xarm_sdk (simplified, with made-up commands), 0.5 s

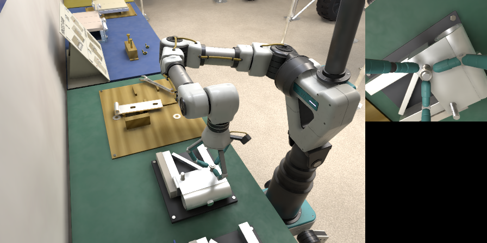R 418 41 52, 0 0 -100, 86 50 0, 25, tips 0 -19 167, 16 9 167, -16 10 168. Base. Camera 658 509 730, -21 -72 -66, -96 28 0
arm.set_servo_cartesian([418.3, 40.5, 51.7, -179.9, 0.0, 120.2])
arm.set_gripper_position(121)
arm.move_thumb(0.0, -18.6, 167.4)
arm.move_index(16.4, 9.5, 167.2)
arm.move_middle(-16.5, 9.5, 167.6)
base.move(0.0, 0.0, 0.0)

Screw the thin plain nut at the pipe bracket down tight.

arm.set_servo_cartesian([418.2, 40.8, 52.0, -180.0, 0.0, 151.7])
arm.set_gripper_position(119)
arm.move_thumb(0.0, -18.2, 167.2)
arm.move_index(16.4, 9.6, 167.1)
arm.move_middle(-16.5, 9.6, 167.5)
